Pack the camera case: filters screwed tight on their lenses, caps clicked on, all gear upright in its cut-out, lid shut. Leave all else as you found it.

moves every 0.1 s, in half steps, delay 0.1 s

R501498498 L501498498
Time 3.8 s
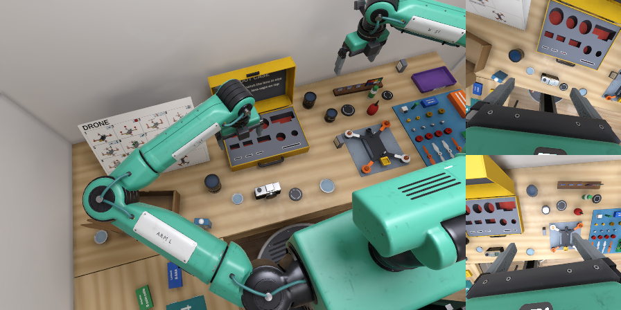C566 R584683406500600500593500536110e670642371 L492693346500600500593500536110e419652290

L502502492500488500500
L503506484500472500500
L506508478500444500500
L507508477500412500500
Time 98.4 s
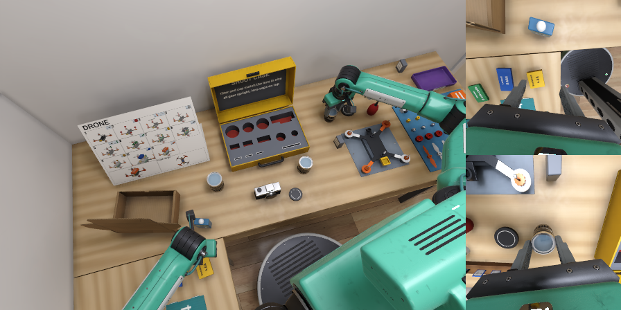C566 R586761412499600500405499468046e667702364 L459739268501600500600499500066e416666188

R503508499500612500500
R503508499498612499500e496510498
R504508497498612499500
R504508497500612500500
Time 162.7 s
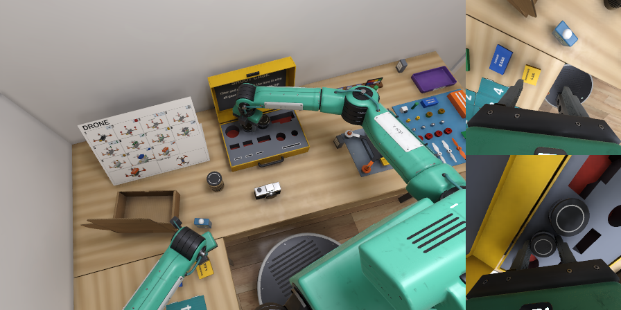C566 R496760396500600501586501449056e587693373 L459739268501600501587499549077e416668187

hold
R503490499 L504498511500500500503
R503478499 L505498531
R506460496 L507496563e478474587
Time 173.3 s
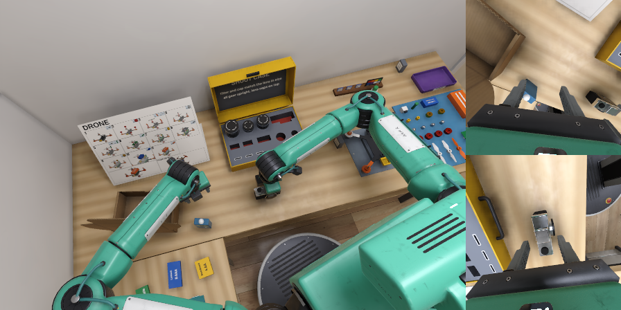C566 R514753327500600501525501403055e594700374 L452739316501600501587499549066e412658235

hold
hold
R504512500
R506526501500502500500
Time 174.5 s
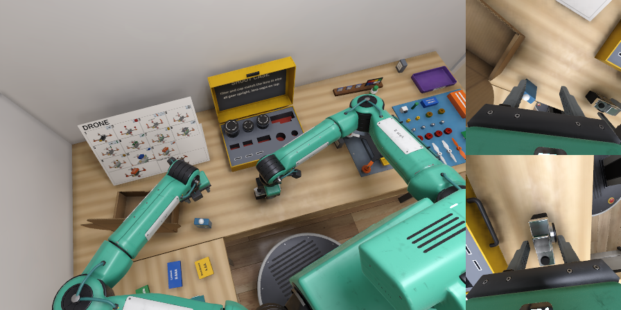C566 R514760327500600501525501403054e595703373 L452739316501600501587499549066e412658235

R503498499500500500460
R502498501500500500490
R502498501500500500490
R502498501500500500490
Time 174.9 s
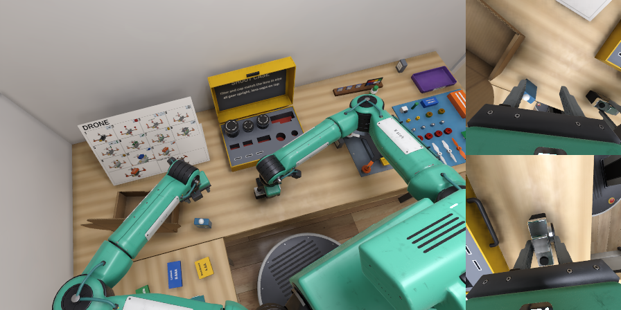C566 R514760327500600501525501403040e595704373 L452739316501600501587499549066e412658235

hold
R503498499
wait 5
R504498500
hold
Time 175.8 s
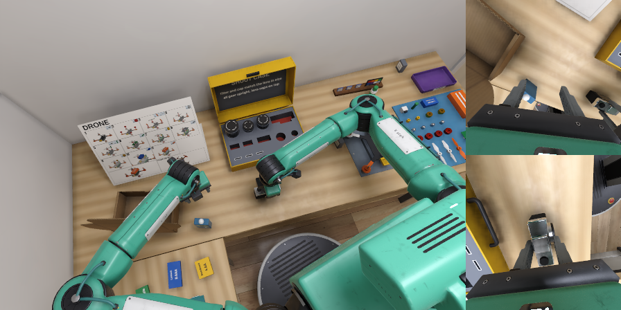C566 R514760327500600501525501403040e595703373 L452739316501600501587499549066e412658235

hold
R503500499499500502490
R503500499499500502490
R503500499500500500490
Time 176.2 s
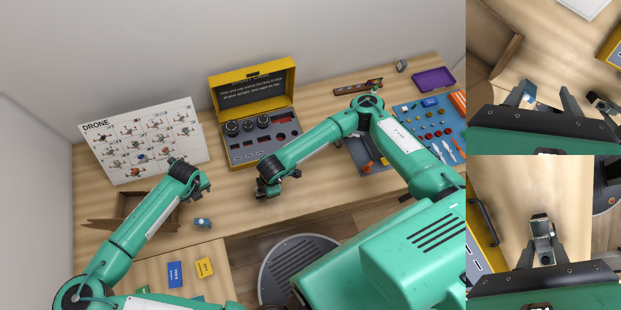C566 R514760328500600501525501403034e596703373 L452739316501600501587499549066e412658235

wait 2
R503480499
R505462504
R508448528
R516446559
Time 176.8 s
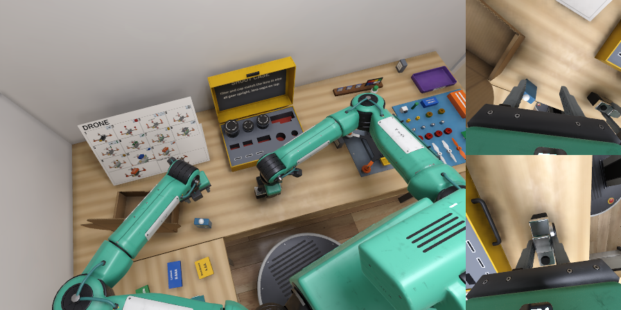C566 R515757328500600501525501403034e596702373 L452740316501600501587499549066e412658235

R525448592
R530454612
R531456619
R531456619
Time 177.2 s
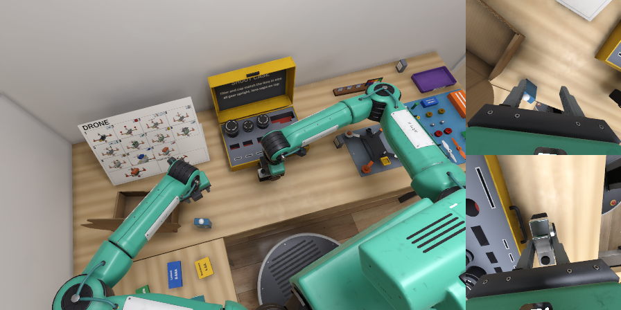C566 R519747345500600501525501403034e606694378 L452739316501600501587499549066e412658235

R531456619
R531456621
R531456621
R531456621
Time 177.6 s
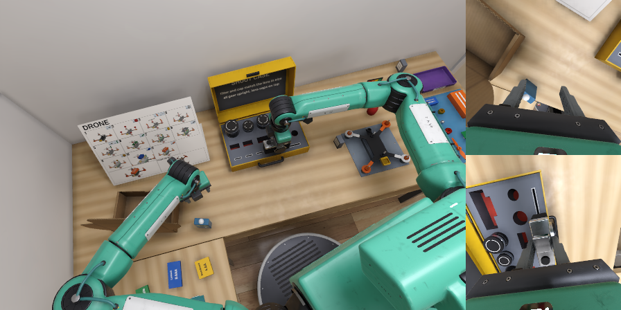C566 R525739371500600500525500403034e618687380 L452739316501600501587499549066e412658235

R533458620
R532460618502498501500
R528480600
R522508579
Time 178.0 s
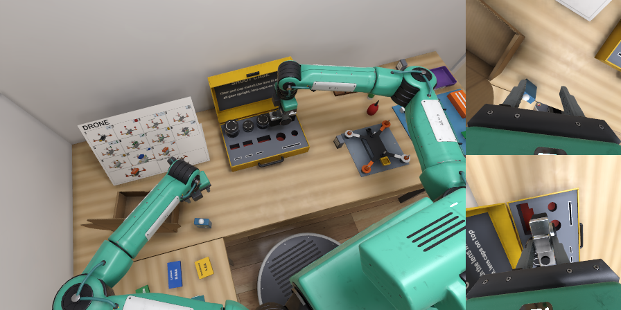C566 R531730397500600500525500403034e624681381 L452739316501600501587499549066e412658235

R513546546
R506572516
R501570498
R500546496
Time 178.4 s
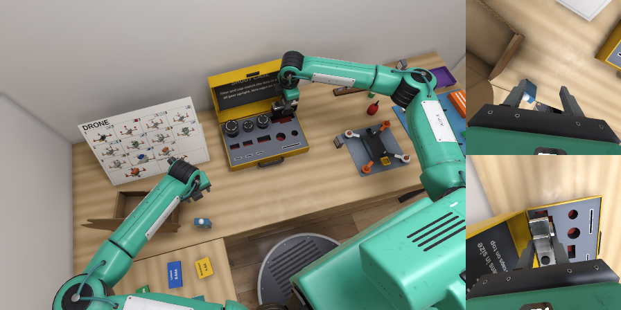C566 R534739408500600501526501403034e624684380 L452739316501600501587499549066e412658235

R502518496
R502502496
hold
hold
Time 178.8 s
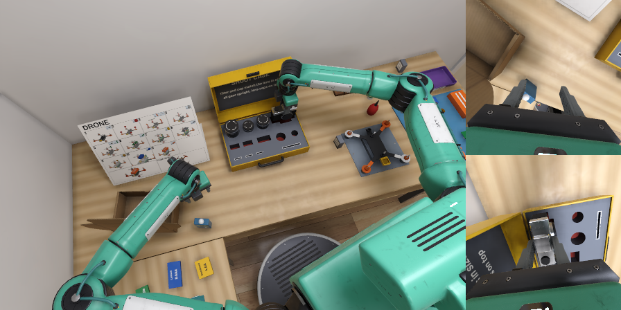C566 R534745408500600501526501403034e624687380 L452739316501600501587499549066e412658235

hold
hold
hold
R500496496
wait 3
R500496500
R498500499
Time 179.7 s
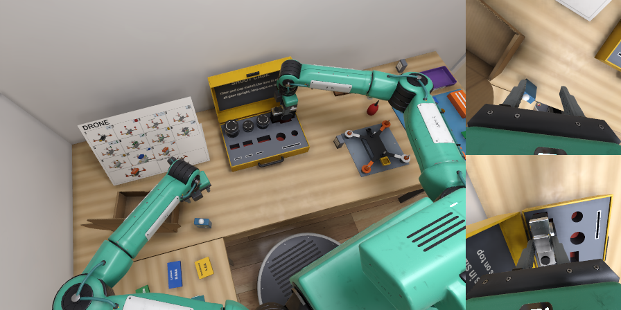C566 R534745408500600501526501403034e624688380 L452739316501600501587499549066e412658235

R499506497
R502514496498500499500
R501520498
R501524498
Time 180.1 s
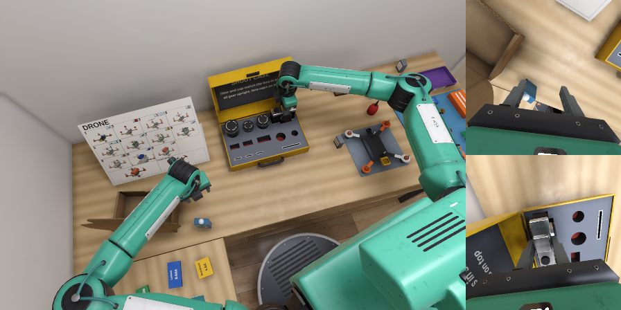C566 R533747408500600500526500403034e623688380 L452739316501600501587499549066e412658235

R503534499
R503538499
R503532499
R501518498
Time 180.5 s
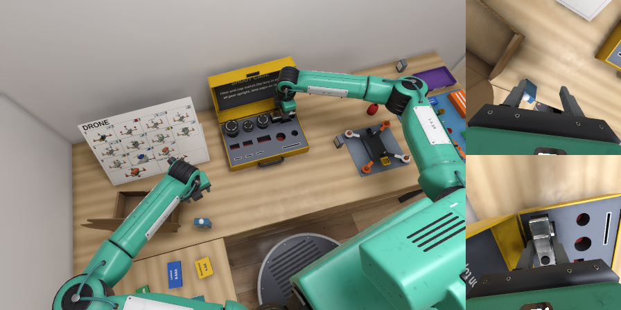C566 R533755408500600500526500403034e623692379 L452739316501600501587499549066e412658235

R501506498
R501498498502500501500
hold
hold
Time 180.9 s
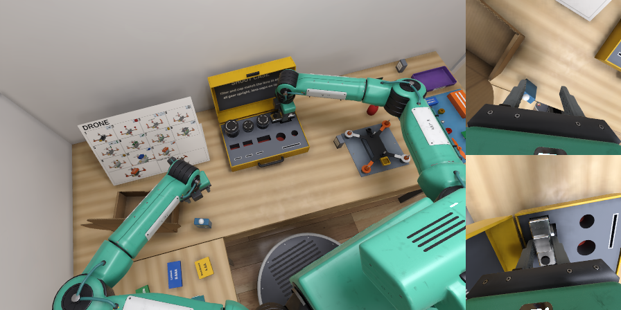C566 R533758408500600500526500403034e622693379 L452739316501600501587499549066e412658235

R503498499500500500510
R503498499500500500508
hold
hold
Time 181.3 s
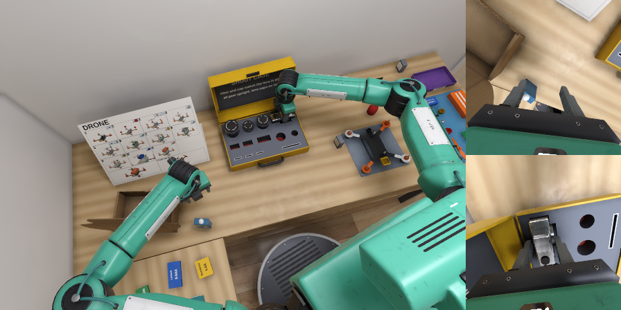C566 R533758408500600500525500403042e622693379 L452739316501600501587499549066e412658235

R501498498
R501484498
R504468497
R512452494
R524448487500500500516
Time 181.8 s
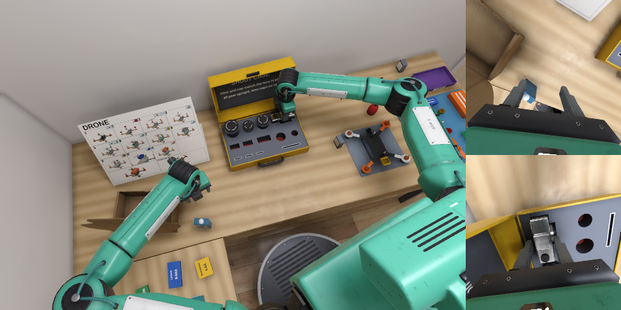C566 R533755408500600500525500403042e623692379 L452740316501600501587499549066e412658235

R557458470e558478499
R591474455500498500500e593484491
R611488445e611490482
R617496441500496500500e612492474
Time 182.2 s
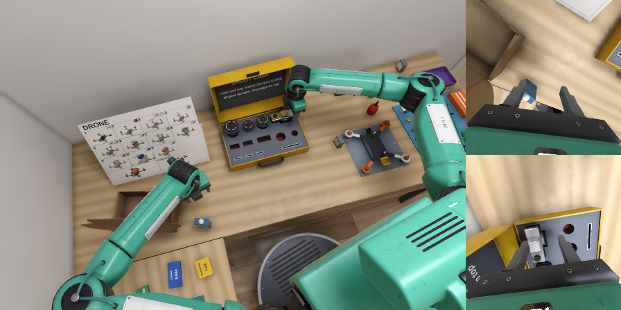C566 R544747402500600501526501403058e636687379 L452740316501600501587499549066e412658235

R617504441
R615508440498496499500
R615514440498496499500
R612518443498496499500
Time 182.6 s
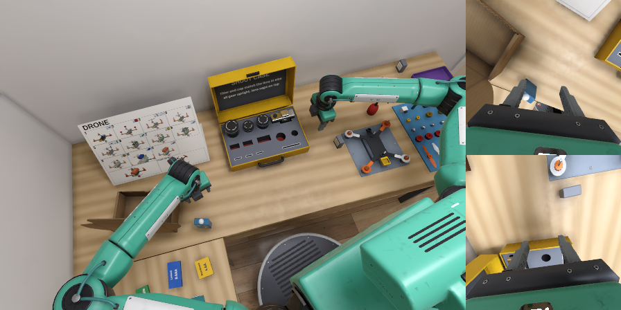C566 R568747390500600501528501404058e660686372 L453739316501600501587499549066e412658235

R595528450
R572536461500498500500
R541538475
R516534490
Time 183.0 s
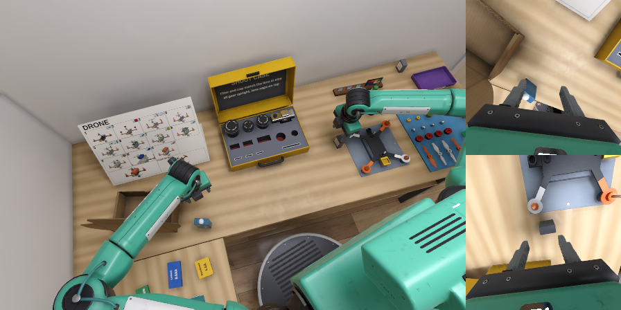C566 R588753380499600501530501405058e679684361 L453739316501600501587499549066e412658235

R503520499
R500506500
hold
hold
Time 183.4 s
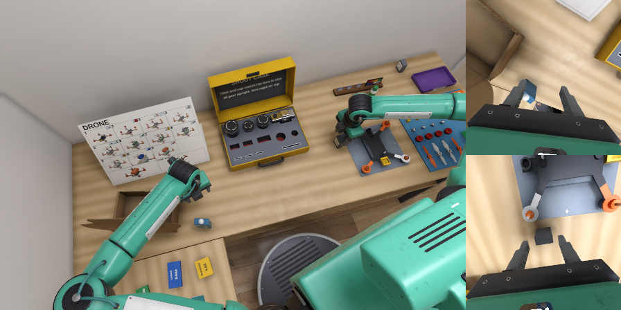C566 R590758380500600501531501405058e680685360 L452740316501600500587499549066e412658236

hold
R499508497
R499518497
R499524497
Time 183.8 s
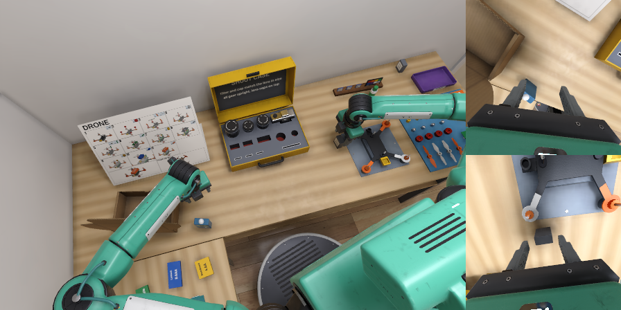C566 R590759379500600501531501405058e680686360 L453739316501600501587499549066e412658235

R501522498500502500500
R501516498
R501510498500500500500
hold
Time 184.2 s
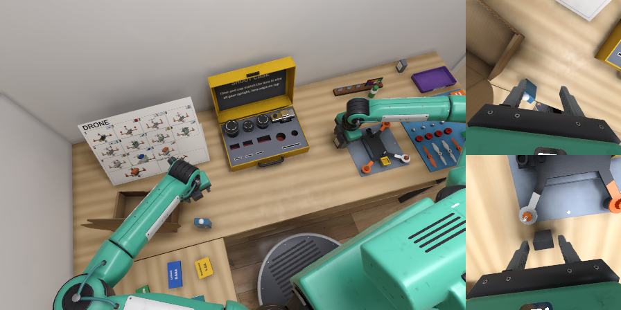C566 R590763379500600501530501405058e679687360 L453739316501600501587499549066e412658235

hold
R501498498500500500460
R501498498500500500460
R501498498500500500460
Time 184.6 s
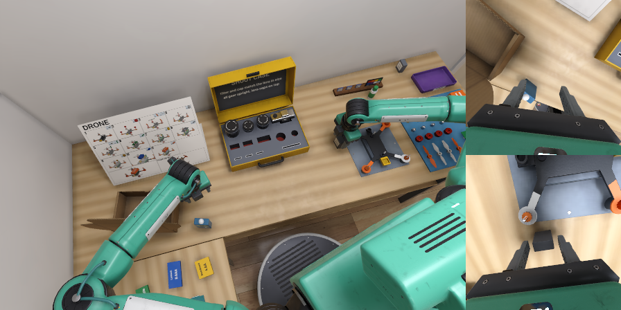C566 R590764379500600501530501405046e679688360 L453739316501600501587499549066e412658235

R501498498500500500490
R501498498500500500490
R501498498500500500490
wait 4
R496480498
R487460498500498500500e490484511
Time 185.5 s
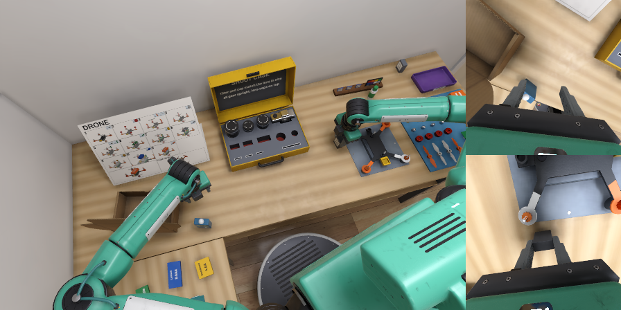C566 R590764379500600500530500405037e679688360 L453739316501600501587499549066e412658235

R459442498500490500500
R427436496500480500500
R400442496500466500500
R388456497500454500500
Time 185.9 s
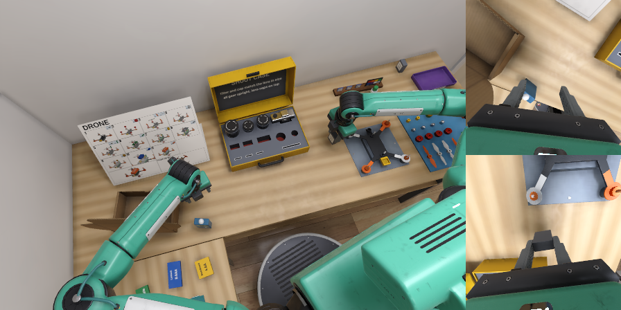C566 R579752379500600500540500408037e673685364 L453739316500600501587499549066e413658235

R381466498500444500500
R381472498502436501500 L501498498
R382476496502430501500
R380478496502426501500
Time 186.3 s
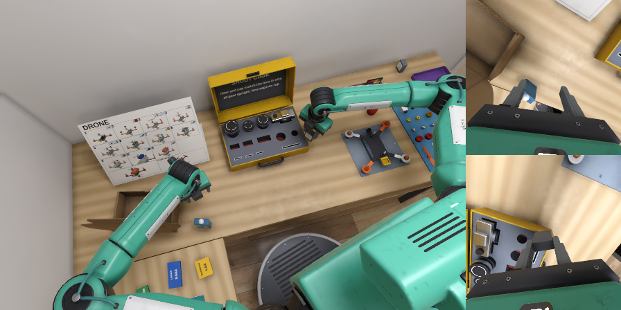C566 R554746379500600500574500433037e651687375 L452739316500600501587499549066e413658236

R380480496500426500500e380488524
R380480496500426500500
R381480498501430503500
R382484496501434503500
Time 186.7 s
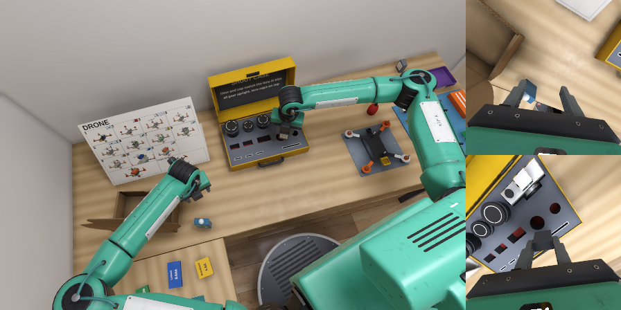C566 R529742378501600500598499481037e625685380 L452739316500600501587499549066e413658235

R381490498502444501500
R384500497502454501500
R399520498500468500500
R423536499501480503500
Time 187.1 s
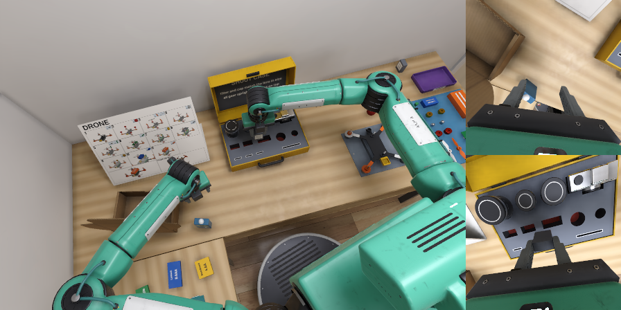C566 R503741378501600500598499519037e600683379 L452740316501600501587499549066e413658235

R458540500501492503500
R488532501
R504518500
R504506500
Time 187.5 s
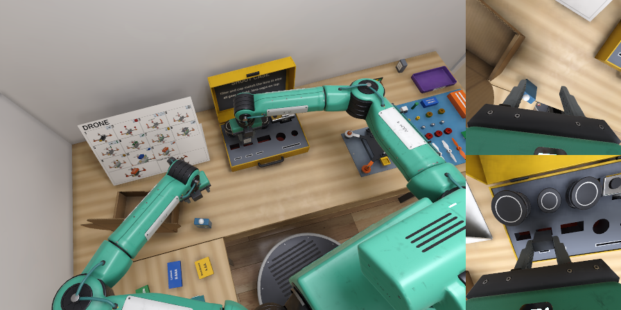C566 R495748378500600501597500525037e589687375 L452739316501600501587499549066e412658235

R503500499500500500500
hold
hold
R504500500
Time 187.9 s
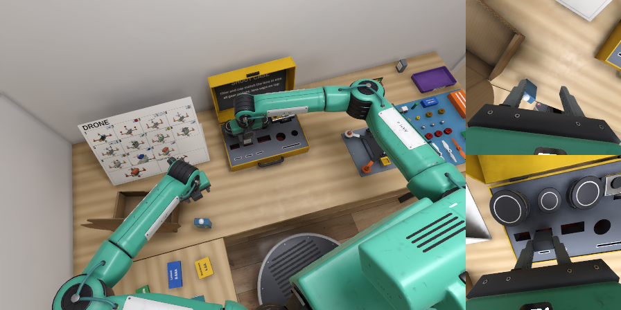C566 R495749377500600501597500525037e589687375 L452740316501600501587499549066e412658235

R507502499
R505508498
R503514499
R503518499
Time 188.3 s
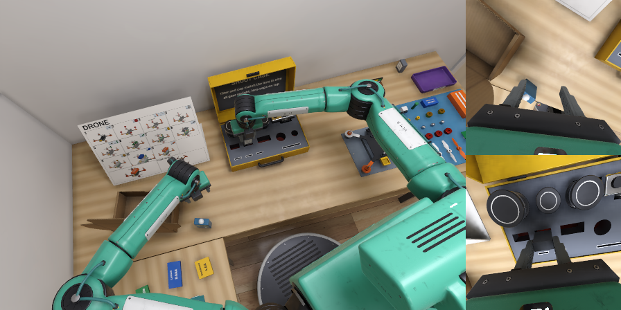C566 R496750377500600500597500525037e589688375 L452739316501600501587499549066e412658235

R503522499
R503528499
R503534499
R503528499
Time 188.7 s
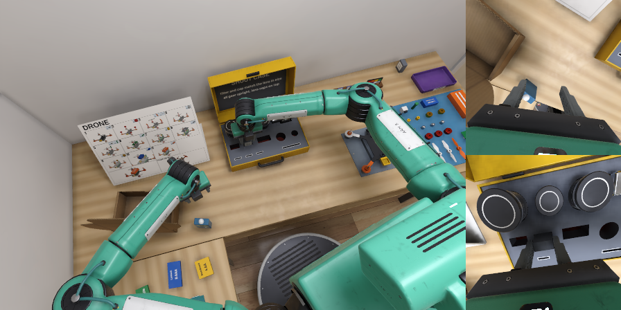C566 R495756378500600500597500525037e589690375 L452739316501600501587499549066e412658235

R503518499
R503506499
hold
hold
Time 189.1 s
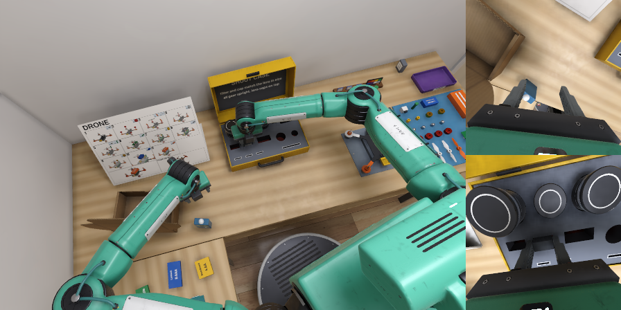C566 R495760377500600500597500525037e589693374 L452739316501600501587499549066e412658235

hold
hold
R504498500
hold
R504498500
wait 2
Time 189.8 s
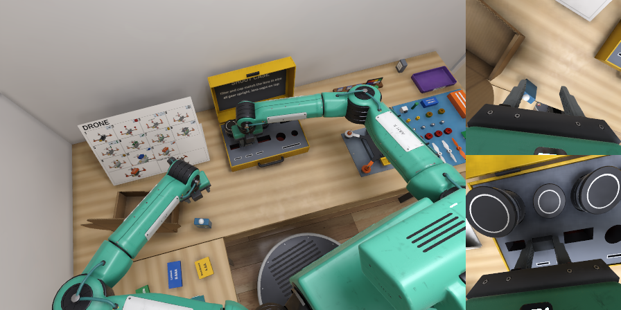C566 R496760378500600500597500525037e589693374 L452739316501600501587499549066e412658235

hold
R503498499500500500510
R503498499500500500509
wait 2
R502490501 L503500490500496500477
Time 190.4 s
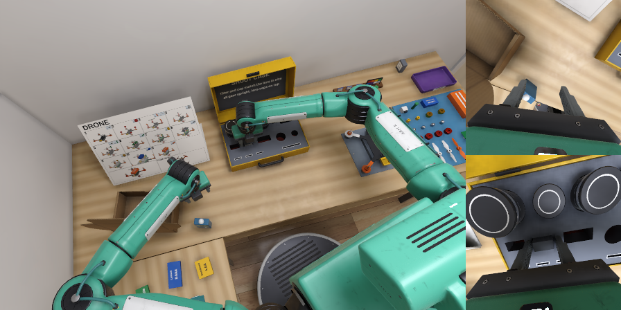C566 R496760378500600500597500525046e589693374 L452739316501600501587499549066e412658235

R502472501 L503502475500486500500
R517454493 L504506460500460500500
R542446482 L505506447500428500500e496502462
R573448468 L505508443500408500500e497502456
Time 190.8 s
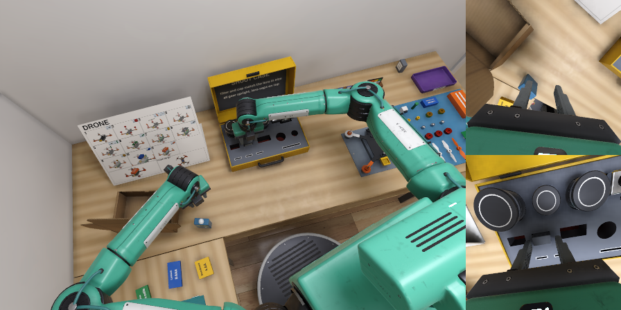C566 R498754377500600501597500525046e590690375 L452741310501600501575499566043e412659231

R601456460 L507510444498400499500
R618468453 L505514447498410499500
R624474451 L505520453500432500500
R625480447 L504526464500458500500
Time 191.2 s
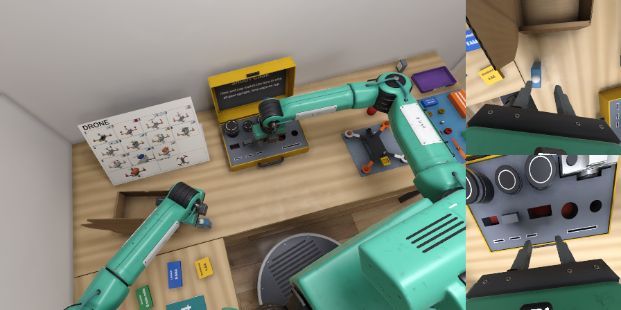C566 R519745369499600501597500525046e609687380 L453743299501600500519500598043e411661221

R625482447 L502528481500482500500
R627482448 L502522496
R626482450 L502510501
R622484450
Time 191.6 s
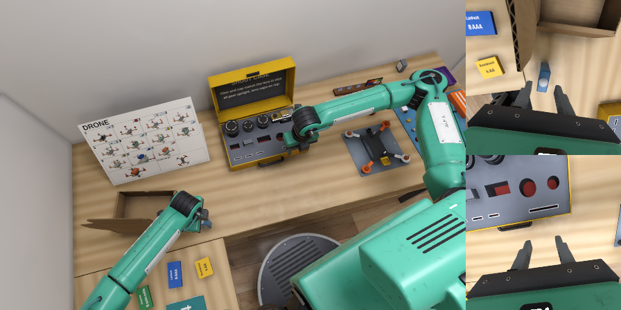C566 R545741358499600501597500525046e633685380 L453749295501600500506500600043e411664218

R614484453
R592488460e585486475
R564492473e561486480
R536496484
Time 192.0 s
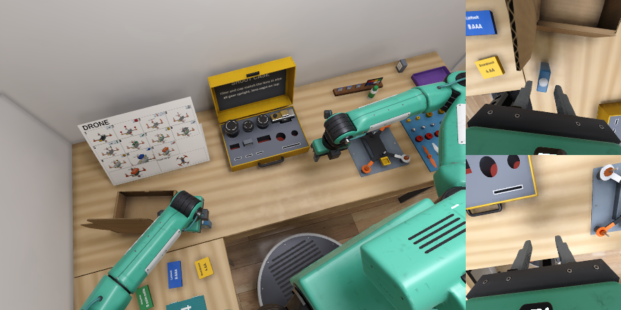C566 R566739349499600501597500525046e654682375 L454749295501600500506500600043e411664218

hold
hold
hold
hold
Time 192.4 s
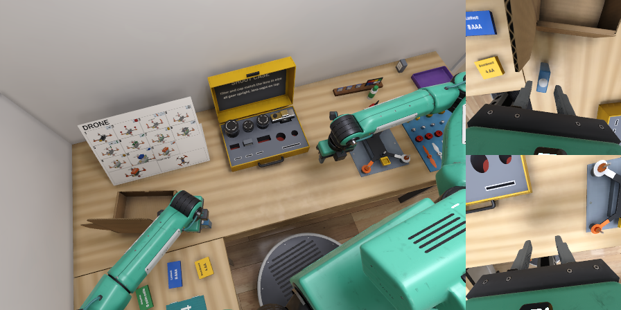C566 R569739348500600501597500525046e659681373 L453749296501600500506500600043e411664218

hold
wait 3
L501514498
L501528498
L500538500
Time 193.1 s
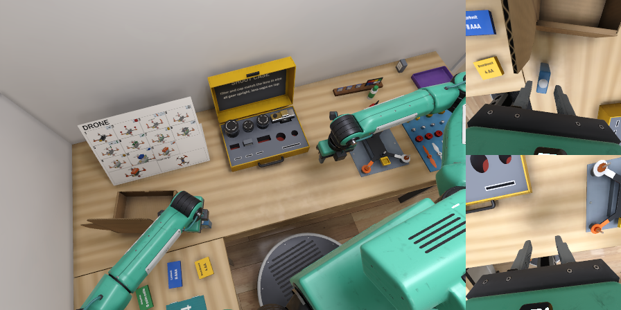C566 R569739348500600501597500525046e658681373 L453751295501600500506500600043e411664218

L503538499
L503534499
L501524498
L501516498
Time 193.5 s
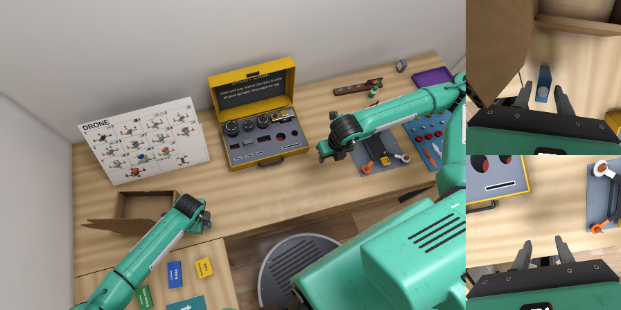C566 R569739348500600501597500525046e658681373 L453759296501600500506500600043e411667221

L501510498
hold
hold
L503498499499502502460
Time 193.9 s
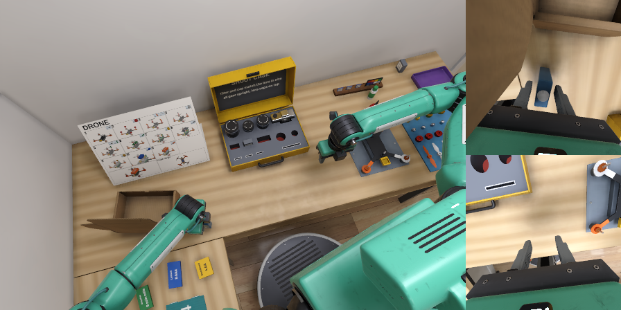C566 R569739348500600501597500525046e658681373 L453761296501600500506500600043e411668221

L503498499499502502460
L501498498500500500460
L501498498e500492504
Le501494507
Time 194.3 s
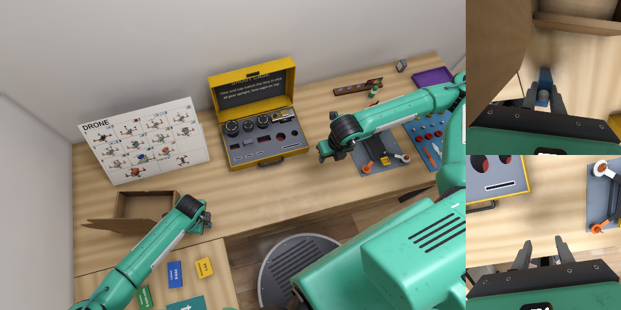C566 R569739348500600501597500525046e658681373 L453761296500600500507500600024e411668222

hold
hold
hold
hold
L506480505
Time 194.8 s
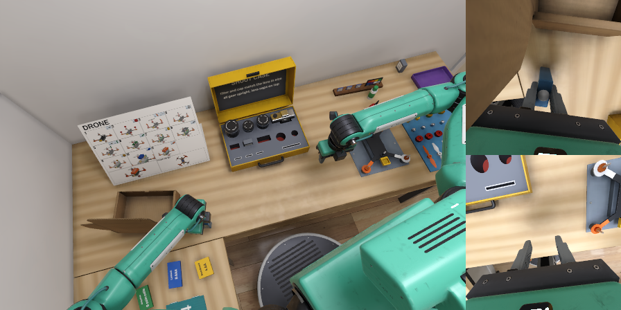C566 R569739348500600501597500525046e658681373 L453761296500600500507500600024e411667222

L515462519
L537452549500498500500
L556452578500496500500
L569456596500492500500e521478623
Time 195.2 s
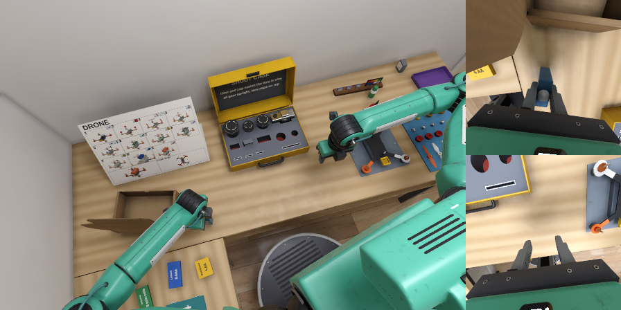C566 R569738348500600501597500525046e658681373 L457755300501600500506500600024e411665227

L573464602502490501500e531478630
L575468603502488501500e539484627
L575472603502488501500e546488622
L575474603503486499500
